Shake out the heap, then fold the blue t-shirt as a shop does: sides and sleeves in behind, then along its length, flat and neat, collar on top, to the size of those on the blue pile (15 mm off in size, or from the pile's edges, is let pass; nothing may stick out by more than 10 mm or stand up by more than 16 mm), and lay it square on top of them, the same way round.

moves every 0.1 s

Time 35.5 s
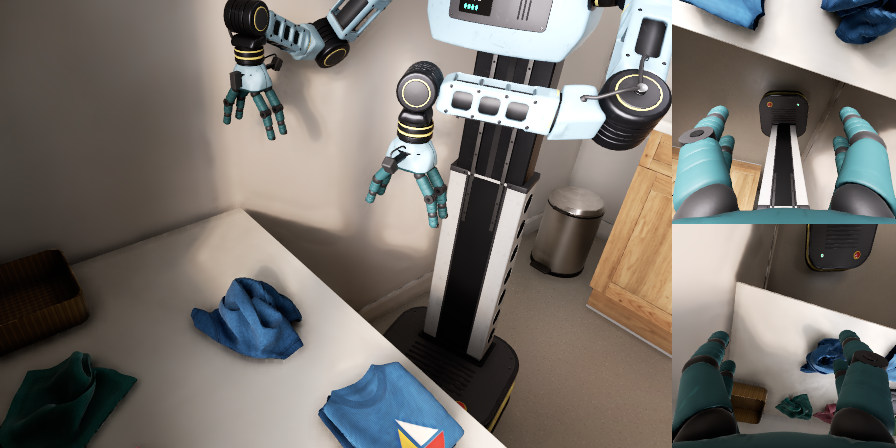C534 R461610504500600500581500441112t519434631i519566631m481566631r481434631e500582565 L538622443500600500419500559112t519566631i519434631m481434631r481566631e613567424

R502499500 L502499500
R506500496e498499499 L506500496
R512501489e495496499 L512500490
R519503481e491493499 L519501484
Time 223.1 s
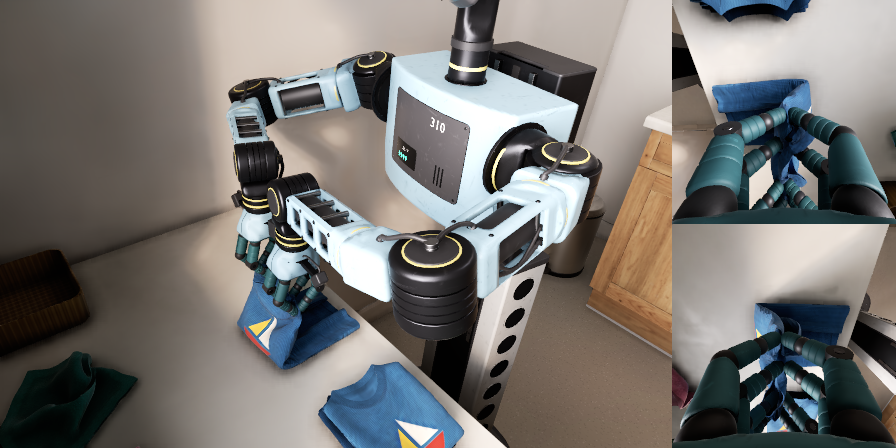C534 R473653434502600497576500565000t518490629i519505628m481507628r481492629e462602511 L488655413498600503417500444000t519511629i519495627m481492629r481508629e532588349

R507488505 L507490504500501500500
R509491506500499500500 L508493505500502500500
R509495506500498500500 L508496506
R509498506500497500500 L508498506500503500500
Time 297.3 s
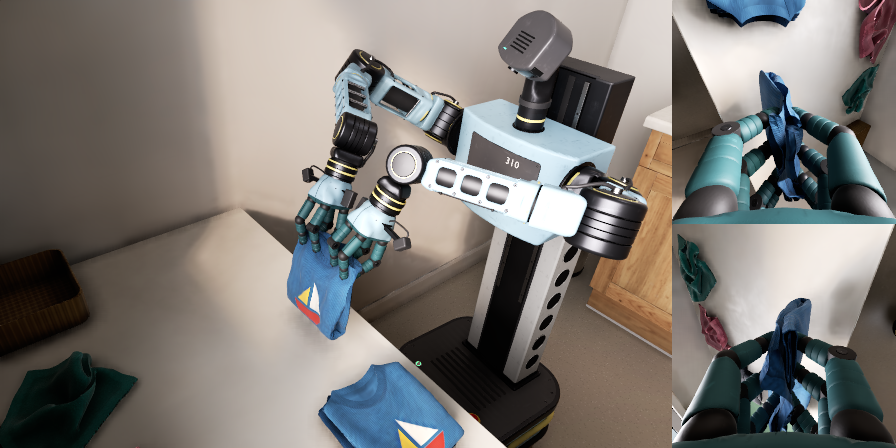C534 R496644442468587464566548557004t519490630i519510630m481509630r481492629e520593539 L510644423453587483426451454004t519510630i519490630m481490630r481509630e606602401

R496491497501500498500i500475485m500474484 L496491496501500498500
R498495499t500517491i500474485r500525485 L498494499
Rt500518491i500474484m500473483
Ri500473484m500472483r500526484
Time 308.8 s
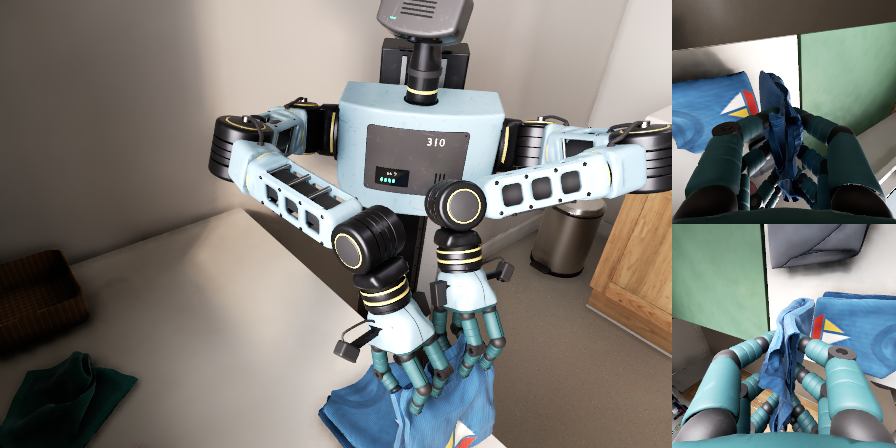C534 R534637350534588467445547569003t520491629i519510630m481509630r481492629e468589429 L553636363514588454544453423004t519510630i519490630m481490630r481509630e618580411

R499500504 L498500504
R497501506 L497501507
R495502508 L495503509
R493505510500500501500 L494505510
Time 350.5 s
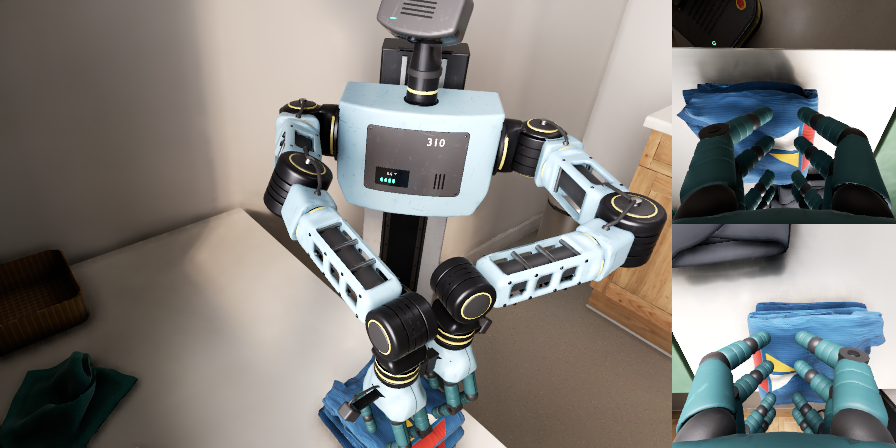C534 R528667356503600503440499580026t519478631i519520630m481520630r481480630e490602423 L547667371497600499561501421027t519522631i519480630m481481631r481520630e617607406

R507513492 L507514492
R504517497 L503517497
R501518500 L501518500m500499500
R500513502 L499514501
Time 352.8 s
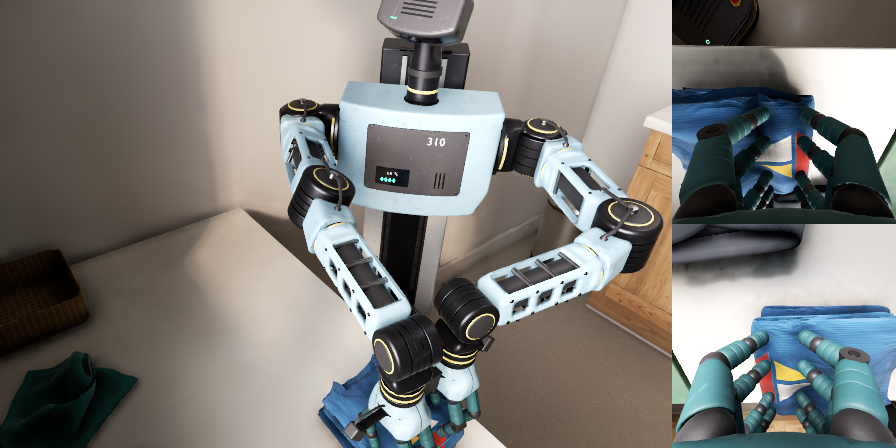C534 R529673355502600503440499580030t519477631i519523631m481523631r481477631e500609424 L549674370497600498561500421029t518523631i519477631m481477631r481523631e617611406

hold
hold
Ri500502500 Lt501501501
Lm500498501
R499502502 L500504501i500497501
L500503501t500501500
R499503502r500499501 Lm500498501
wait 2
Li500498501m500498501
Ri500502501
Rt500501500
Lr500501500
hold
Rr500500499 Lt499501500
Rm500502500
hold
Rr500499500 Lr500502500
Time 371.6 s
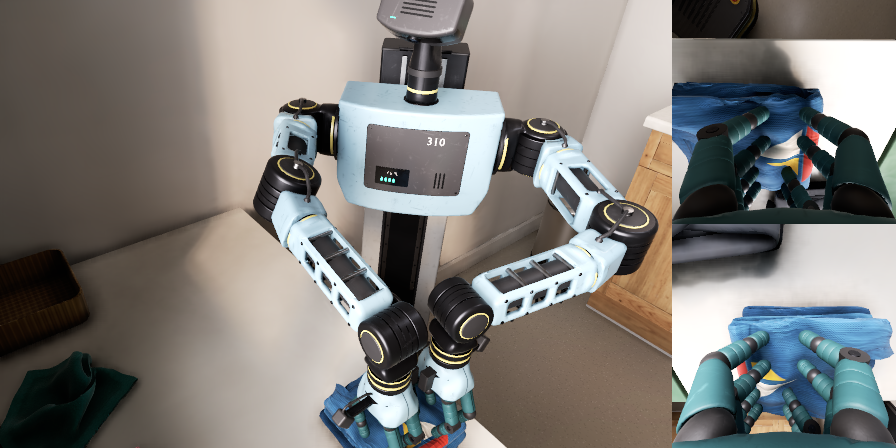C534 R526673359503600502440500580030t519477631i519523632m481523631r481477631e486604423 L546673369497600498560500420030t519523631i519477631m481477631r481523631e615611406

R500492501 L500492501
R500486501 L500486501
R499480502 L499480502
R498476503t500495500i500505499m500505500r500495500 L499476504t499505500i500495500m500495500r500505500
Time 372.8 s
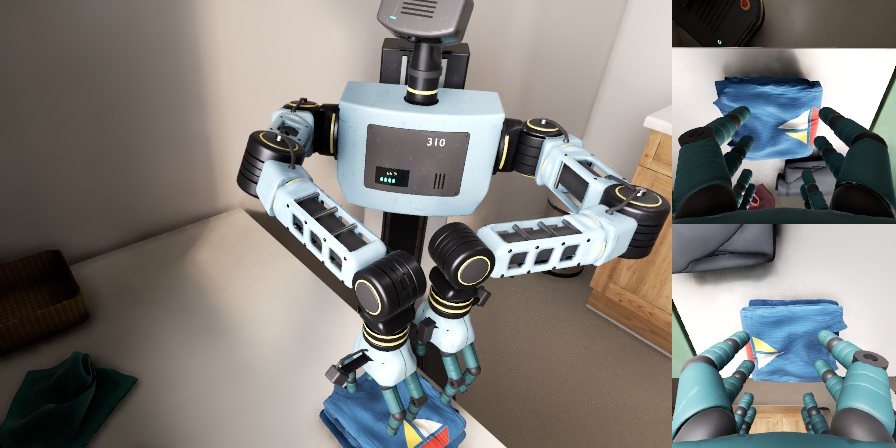C534 R523654361503600502440500580070t519456631i519543632m481543631r481457632e480594425 L544655374496600497560500420071t519544631i519457631m481457631r481543631e617603406

R493489509t500486500i500516500m500515500r500485500 L495489515t500514500i500485500m500485500r500515500
R494492508 L494491515
R494494507 L495493514
R495496506r500496499 L496495512
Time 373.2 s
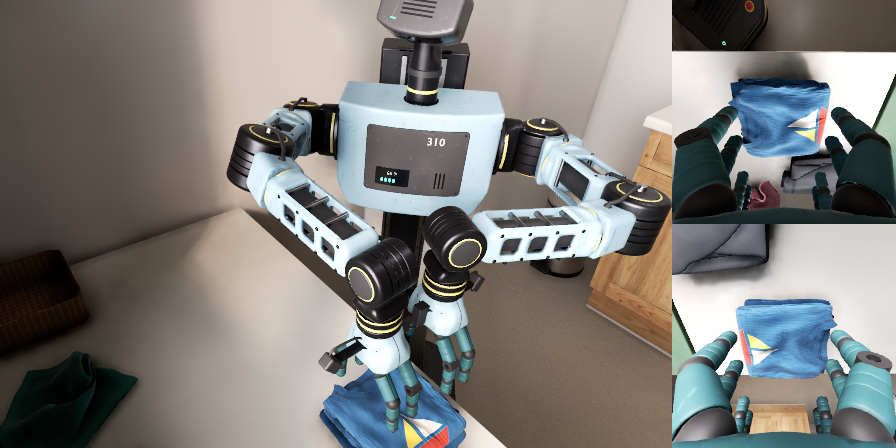C534 R521651364503600502440500580098t519443631i519557632m481557632r481443632e476591426 L542651379496600497560500420098t519557631i519443631m481443631r481557632e616602406

Ri500501499
hold
L499500502
Rt500499500
hold
Rt500503499i500496500m500498499r500504500 Lt500497500i500503500m500503500r500498500
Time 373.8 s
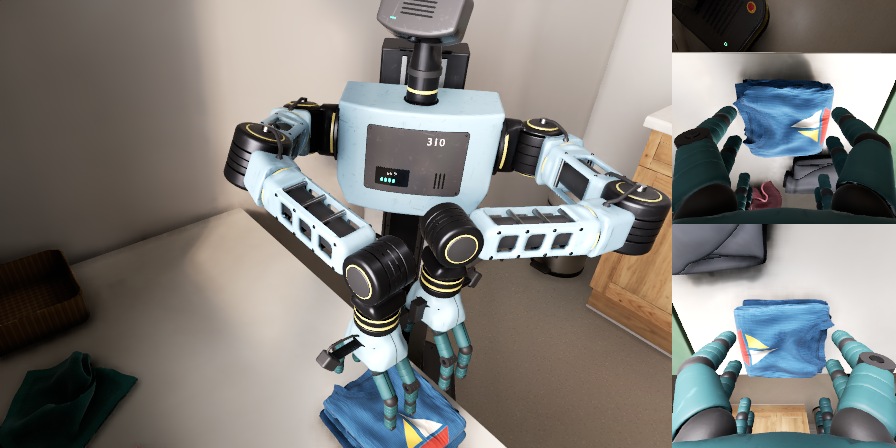C534 R520651364503600502440500580100t519442631i519558631m481558632r481442631e475591426 L542651381496600498560500420099t519558631i519442631m481442631r481558632e616602406

R500502502t500511499i500487500m500489499r500512500 L500502501t500489500i500511500m500511500r500489500
R500505502t500512500m500489500r500512500 L500506501t500489500i500511500m500511500
R499510503t500513500i500488500m500488500r500512500 L499510501t500489500i500511500m500511500r500490500
R499512503t500503500i500498500m500497500r500502500 L499513502t500490500i500511500m500511500r500490500
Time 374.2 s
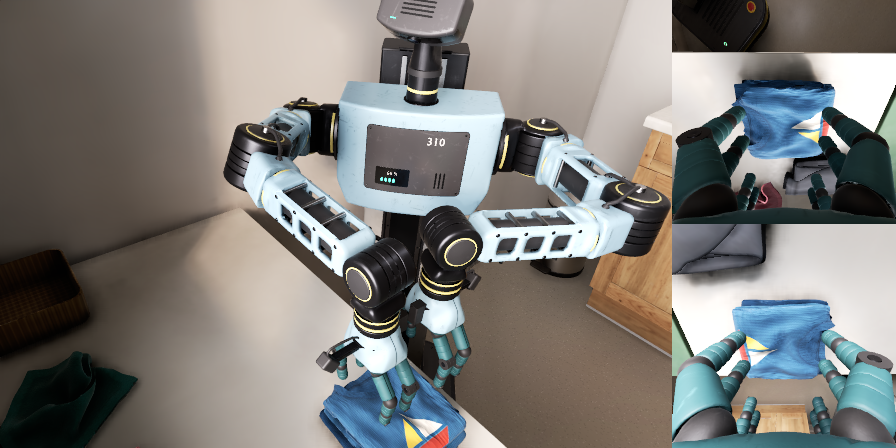C534 R520653365503600502440500580075t519455631i519546631m481547631r481454631e474591426 L542653381496600498560500420077t519546631i519453631m481453631r481548632e616603406

R500515503t500509500i500486500m500486500r500514500 L498515502t500496500i500504500m500504500r500491500
R500516503t500504500i500495500m500495500r500505500 L498516502t500496500i500504500m500504500r500497500
R500517503m500496500r500504500 L498518502t500500499i500500499m500500499r500501500
R499518503i500501500 L498518502t500495499i500508499m500508499r500494499
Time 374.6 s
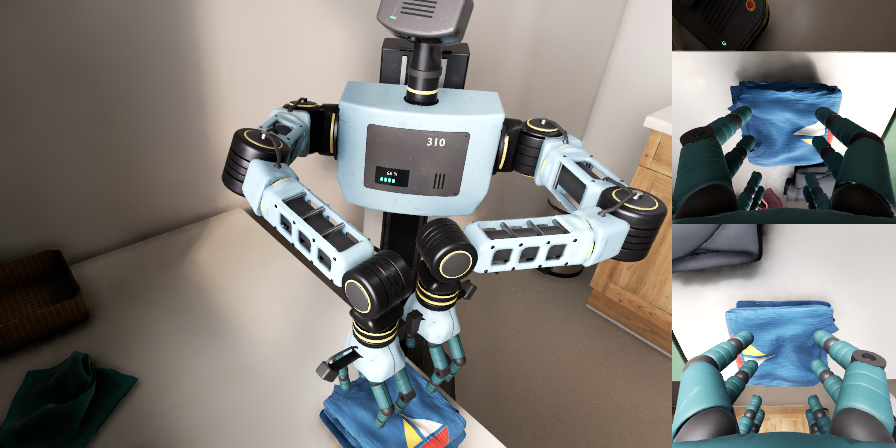C534 R520658365503600502440500580061t519461631i519538631m481539631r481461631e474594426 L541658381497600498560500420065t519540631i519459631m481459631r481542632e616605406

R499518503 L498519502t500499500i500502500m500502500r500499500
R499519504 L498519501r500498499
R499518504 L498519502
R500518504500500501500 L498518502
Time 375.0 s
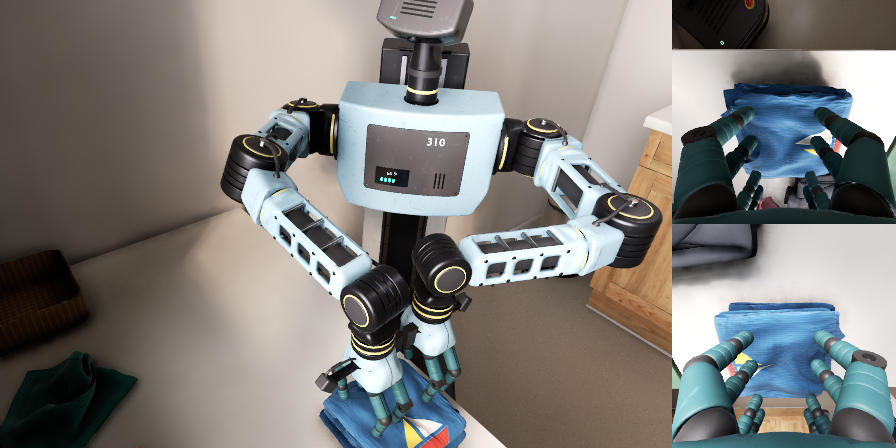C534 R520665366503600502440500580062t519461631i519539631m481539631r481461631e473596425 L540665381497600498560500420062t519539631i519461631m481461631r481539631e615608406

R500516503 L498517502
R500515503 L498516501
R499514503 L498514501
R499512503 L499512502
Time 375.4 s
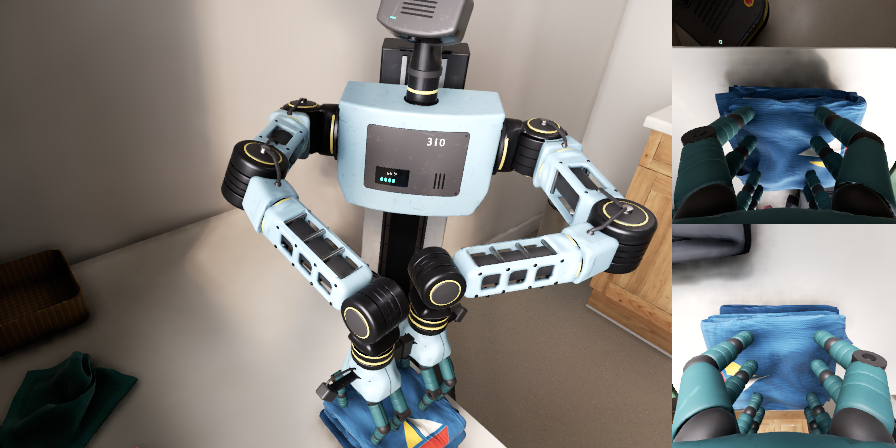C534 R520670367502600503440499580062t519461631i519539631m481539631r481461631e473599425 L539671381496600498560500420062t519539631i519461631m481461631r481539631e614611406

R499508502 L500508502
L500504502
R500501502 L500501502
R499500502 L500500503
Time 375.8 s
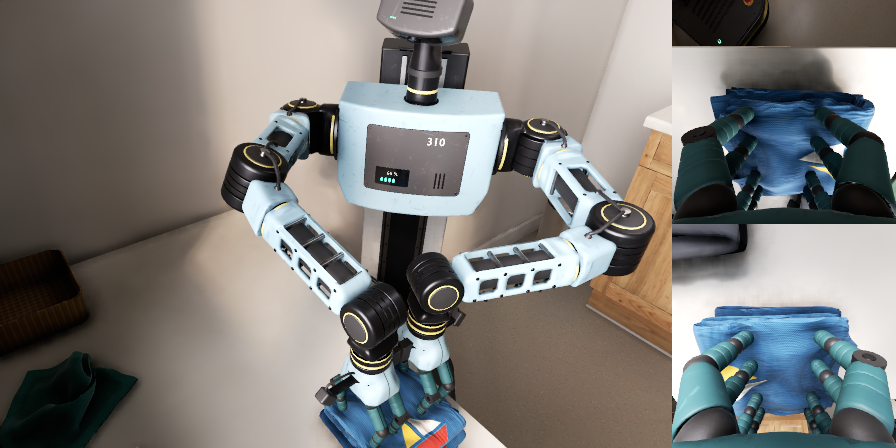C534 R520672367502600502440500580062t519461631i519539631m481539631r481461631e473600425 L539673382497600498560500420062t519539631i519461631m481461631r481539631e614612406

R499500503
L500499504
R499499503
Rt500501500 L500499504
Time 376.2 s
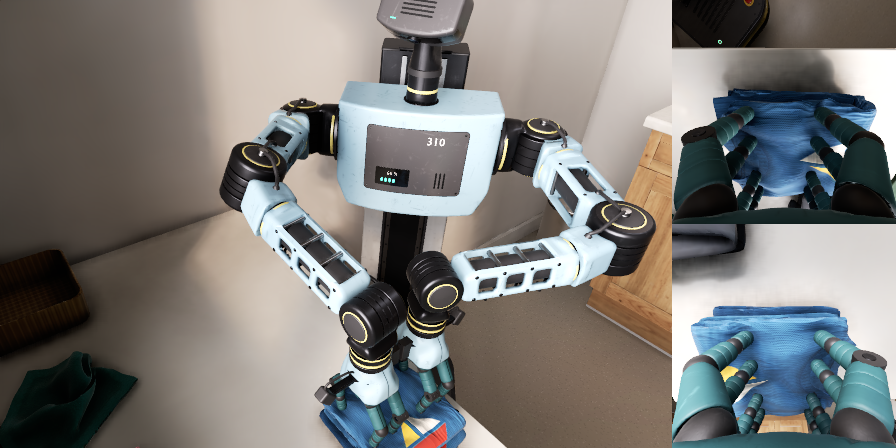C534 R519672367502600502440500580062t519461631i519539631m481539631r481461631e472600425 L539673382496600498560500420062t519539631i519461631m481461631r481539631e614612406

R499499503
R499500502 L500500503
R499500502
hold
hold
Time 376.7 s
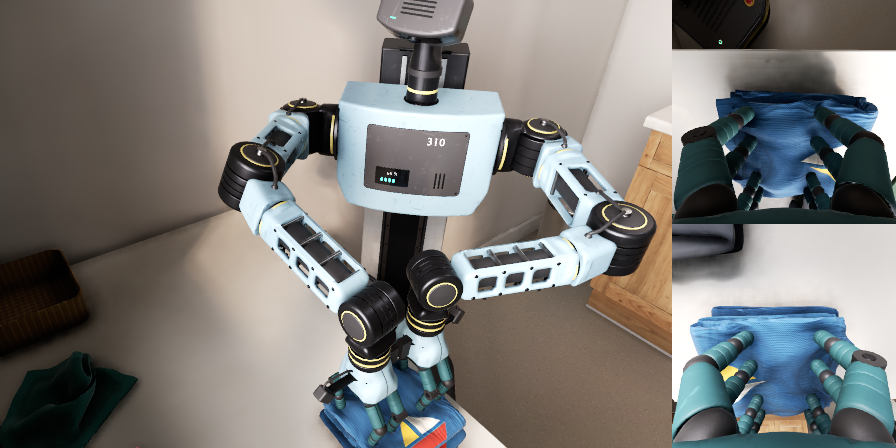C534 R519672368502600502440500580062t519461631i519539631m481539631r481461631e472599425 L539673383496600498560500420062t519539631i519461631m481461631r481539631e615612406

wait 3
R500494501t500500501 L501494501
R500488501 L501488501
R500482501 L501482501
R500479501 L501479501
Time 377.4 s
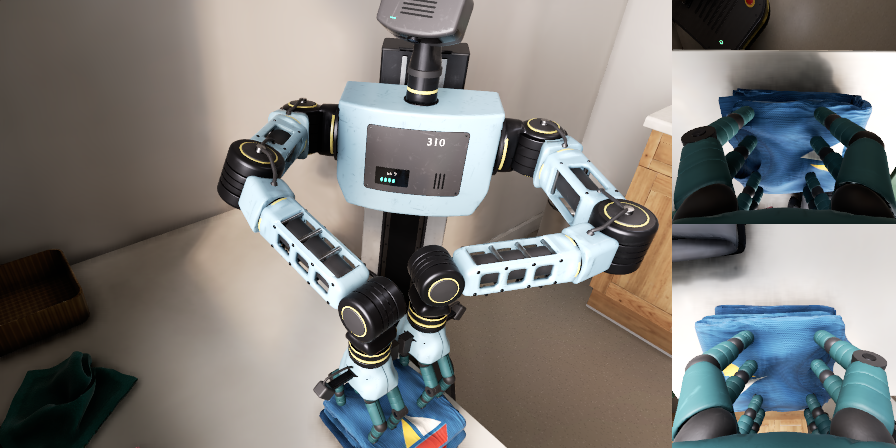C534 R519669368502600502439500580062t519461632i519539631m481539631r481461631e471598426 L540670383496600498560500420062t519539631i519461631m481461631r481539631e615610406

R500478500t500500499 L501477500
R501477499t500496499i500504500m500504500r500496500 L501477499t500504500i500496500m500496500r500504501
R501477498500500499500 L502477498
R502478498t500495500i500506500m500506500r500494500 L502478498t500505500i500495500m500495500r500506500
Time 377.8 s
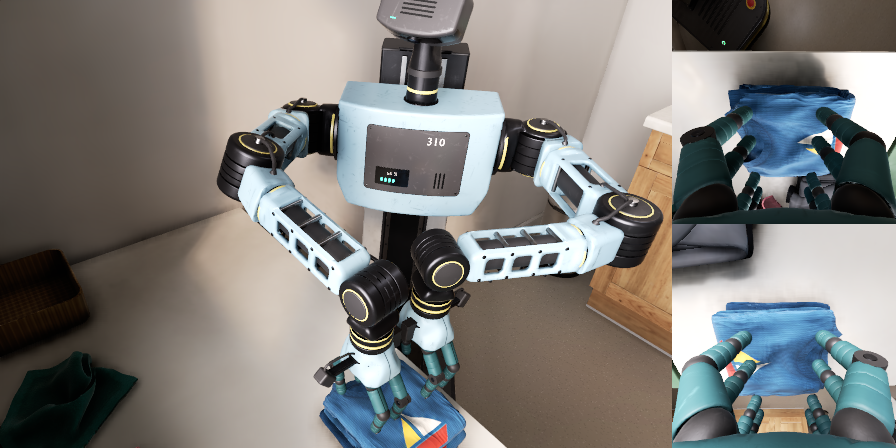C534 R519662367503600502440500580067t519458631i519541631m481542631r481459631e472595426 L540662383496600498560500420067t519542631i519459631m481458631r481541631e615607406

R502479497t500494500i500507500m500507500r500493500 L503478497t500506500i500493500m500493500r500507500
R503480496t500495500 L504480497t500506500
R503483496t500492500i500508500m500508500r500492500 L505483496t500508500i500491500m500491500r500508500
R503485495 L505485496i500494500m500494500
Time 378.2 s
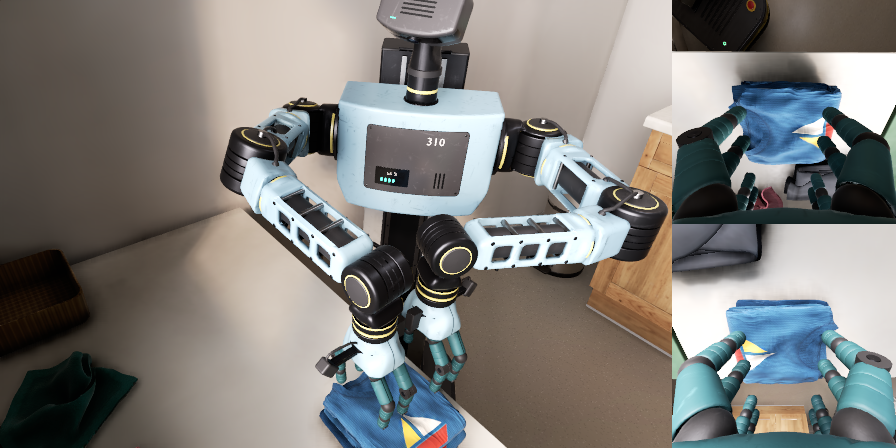C534 R520655365503600502439500580081t519451631i519548631m481549631r481451631e473593426 L541656381496600498560500420082t519549631i519451631m481451631r481548631e616604406

R503488495t500491500i500510500m500509500r500490500 L504487496t500509500i500490500m500491500r500510500
R503490495 L504489496
R503492496 L505491496
R502494496 L504493497
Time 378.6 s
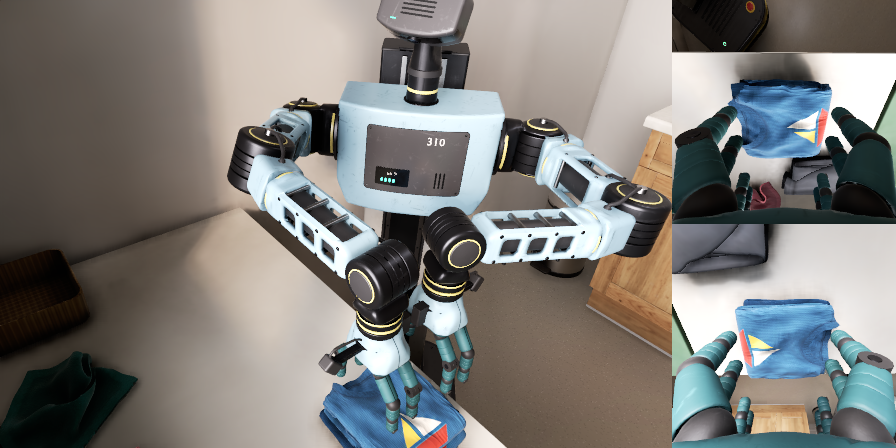C534 R521652364503600503439500580098t519443631i519557631m481556632r481443631e476592426 L542652380496600498560500420098t519558631i519443632m481444631r481557631e617603406

R502496497 L503496498
hold
R500499501
hold
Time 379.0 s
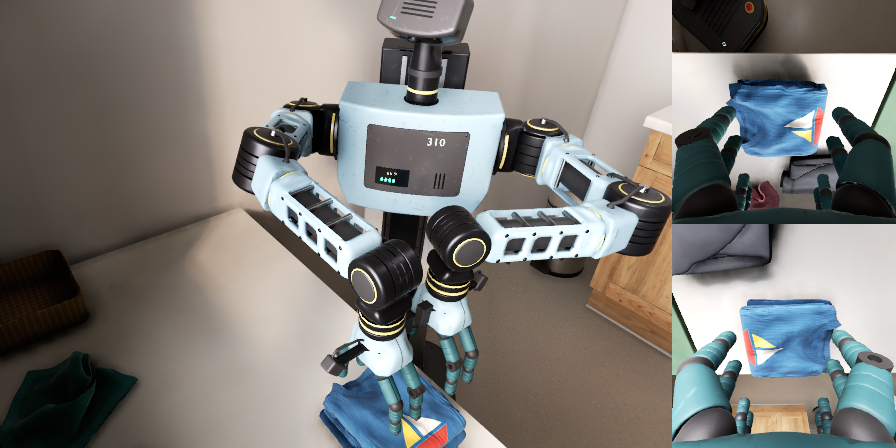C534 R522651362503600503439500580100t519442631i519558631m481557632r481442631e478592425 L544651379496600498560500420100t519558631i519442631m481443631r481558631e617602406

hold
hold
R497498506t500494500i500506500m500507500r500494500 L498497506t500506500i500494500m500493500r500506500
R494496512 L496495510
R490493518t500495500e480490507 L493493516
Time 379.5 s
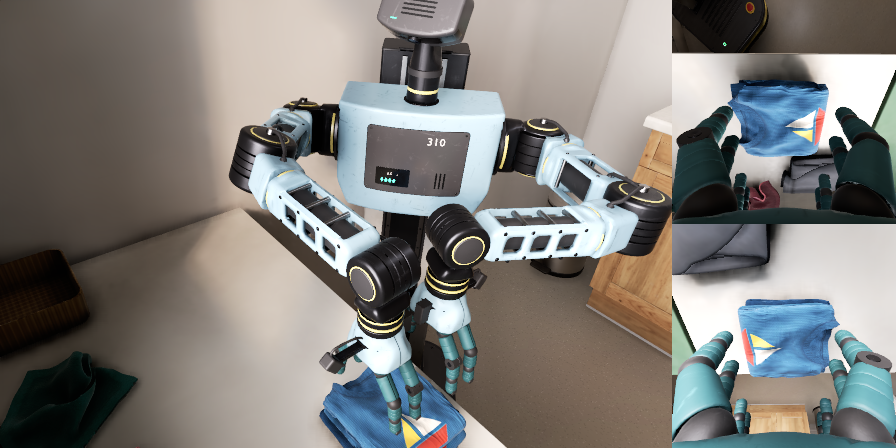C534 R521651363503600503440500580106t519439631i519561631m481561632r481439631e476591426 L543650379496600498560500420107t519562631i519439631m481439632r481561631e617602406

R488492521e477488509 L491493519
R486491524 L491492521
R485491526 L490491522500499499500
R485490527 L490490524
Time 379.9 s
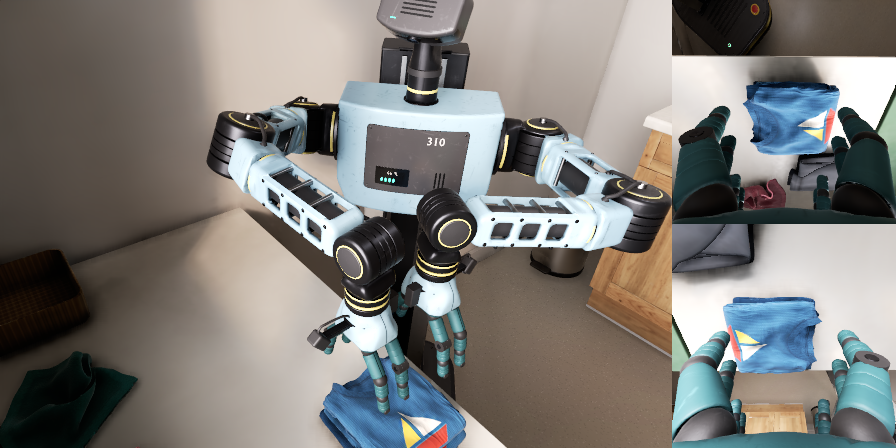C534 R517648371503600502439500580112t519436631i519564631m481564631r481436631e467587429 L540648386497600497561500420112t519564631i519436631m481436631r481564631e616601406

R484490528 L489490525
R483489529501500499500 L489490526500500500500
R483489530 L489489526
R483489530 L488489527
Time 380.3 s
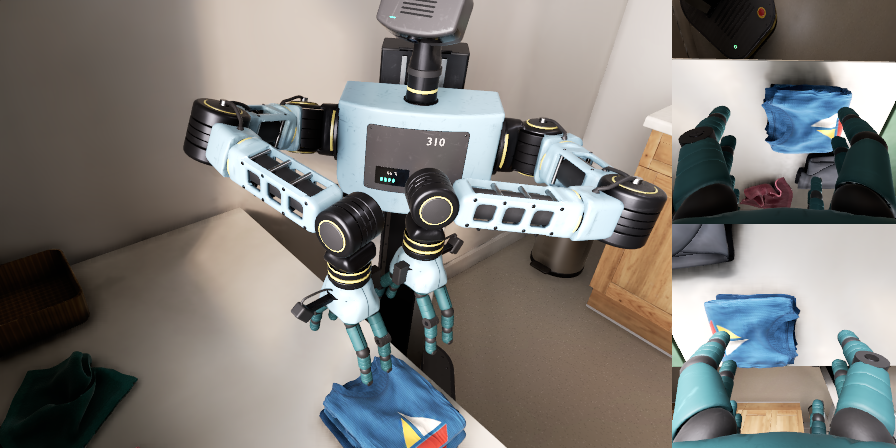C534 R511644380504600502440501580112t519436631i519564631m481564631r481436631e457584435 L536644394497600497561499421112t519564631i519436631m481436631r481564631e613599406

R483490530 L488489526
R484490528 L489490526
R485490527 L490491524
R486491525 L491491522
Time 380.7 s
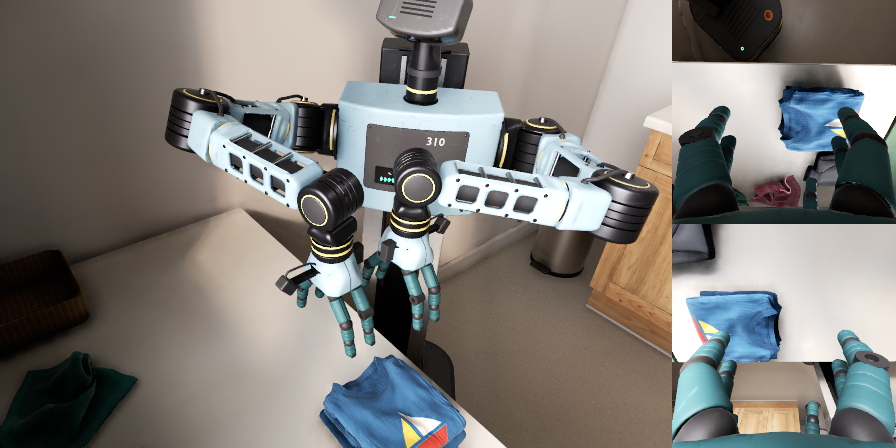C534 R506641389504600502439501580112t519436631i519564631m481564631r481436631e448582442 L533641402497600497561499421112t519564631i519436631m481436631r481564631e609597406

R487492524 L492492521
R488493521 L493492518
R490493517 L494494516
R494495512 L496496510
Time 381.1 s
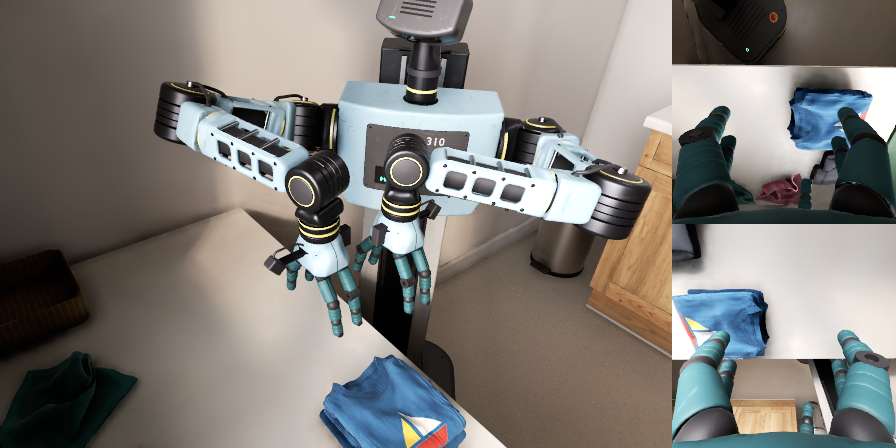C534 R501639397504600502439501580112t519436631i519564631m481564631r481436631e442582447 L529638409497600497561499421112t519564631i519436631m481436631r481564631e606595406

L499498506
hold
hold
hold
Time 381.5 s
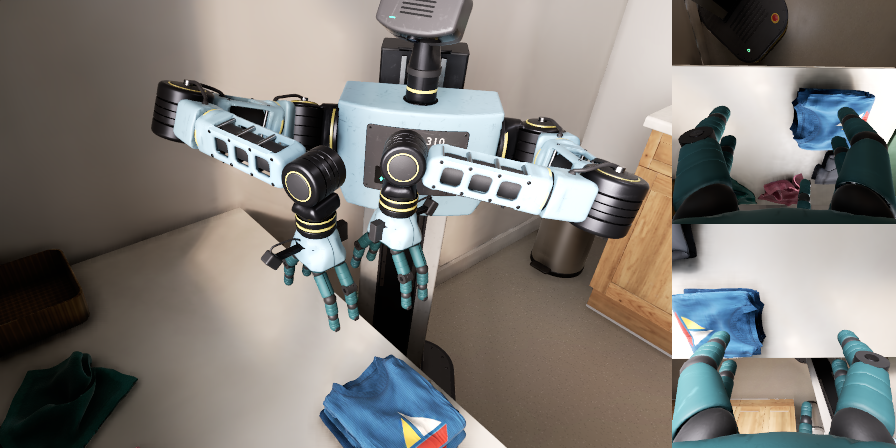C534 R500638398504600503440500580112t519436631i519564631m481564631r481436631e441582448 L529638410497600497561500421112t519564631i519436631m481436631r481564631e606595406

hold
hold
hold
hold
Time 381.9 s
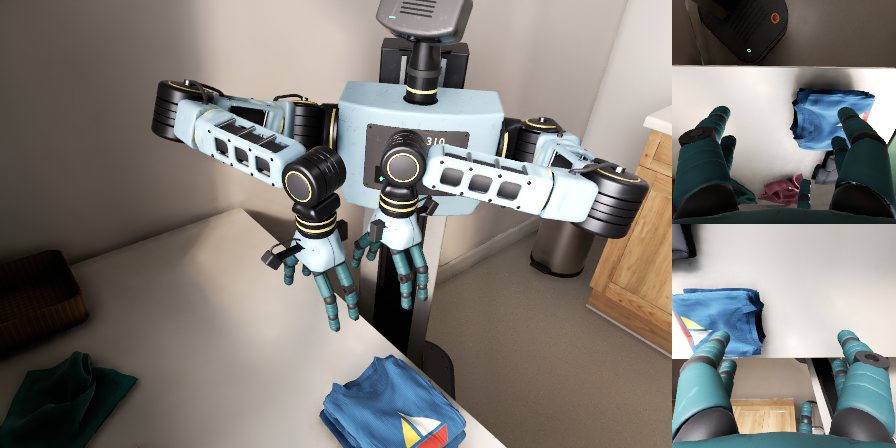C534 R500638398504600503439500580112t519436631i519564631m481564631r481436631e441582448 L529638410497600497561500421112t519564631i519436631m481436631r481564631e606595406

hold
hold
hold
hold
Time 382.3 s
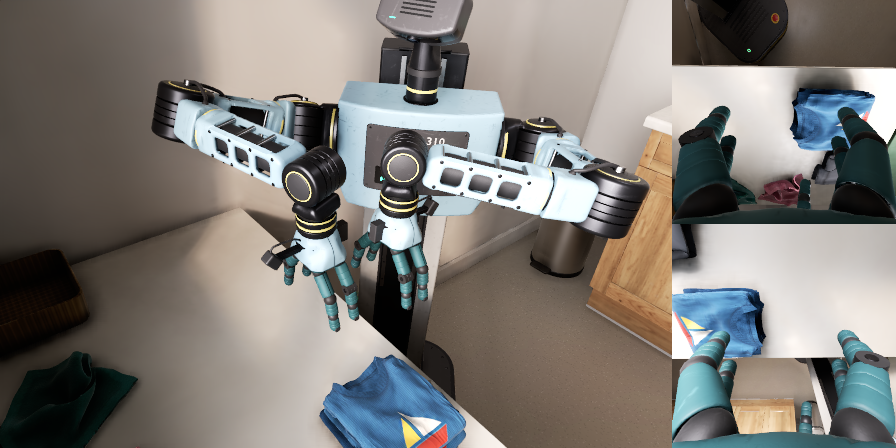C534 R500638398504600503439500580112t519436631i519564631m481564631r481436631e441582448 L529638410497600497561500421112t519564631i519436631m481436631r481564631e606595406

done
